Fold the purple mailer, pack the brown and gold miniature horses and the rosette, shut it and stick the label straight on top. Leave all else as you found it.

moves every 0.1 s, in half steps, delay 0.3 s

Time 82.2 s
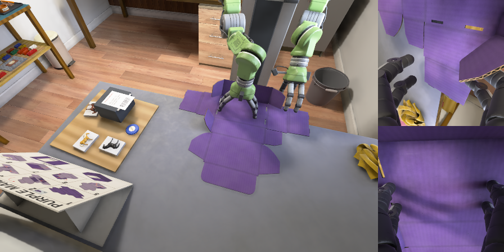C554 R547658384499600499595500469126t519425646i518575646m482574647r482426647e545607460 L592646376487583446516556581082t518550647i518452647m482452647r482548647e637616475

Rm500497501r500504501 L491496505508500498500
Ri500494503 L535490504504500486500
R498526507500500500500 L571486499503500482500
R500524506496500501500 L587484489504500486500t500501500
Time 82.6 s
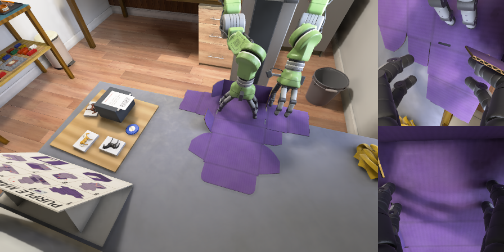C554 R547658384499600499595500469126t518425646i518575646m482574647r482426647e545607461 L582646374481587455513548587079t518547647i518452647m482452647r482548647e631614465

R500524508490500503500t499506502 L571480478514508504500t500502501
R500524508485500505500r500503501 L542476468528516523500
R500526508479500507500i500493502 L515470460539522538500
R500526508475500508500m500496501 L499470458545526544500
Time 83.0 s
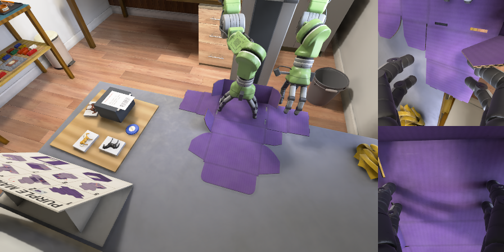C554 R547658384499600497595500469126t518426646i518575647m482574647r482427647e545608461 L595643374489590457518544588078t518546646i518452647m482452647r482548647e632612466

R499526509473500508500t499507503r500503501 L494476462547526548500
R498526507471500509500 L495488470545522551500
R498526507469500510500t500508503m500497501r500503501e501524544 L498504480542514552500e527466414
R497526505468500510500i500493503e500532573 L500518485539510551500e529478426
